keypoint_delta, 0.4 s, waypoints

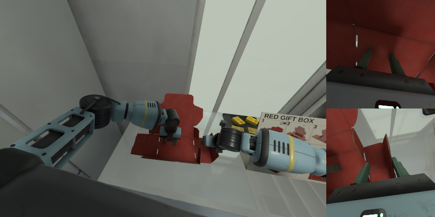R 249 525 326, 3 88 47, 99 2 -11, 62. L 40 580 368, 0 100 1, 99 0 -12, 51. Base. Head 14 40. Camera 594, 0 65 76, 100 0 0

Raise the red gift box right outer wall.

R512512505553501494457497506 L498519498504500499495500501 B500500500 E500500
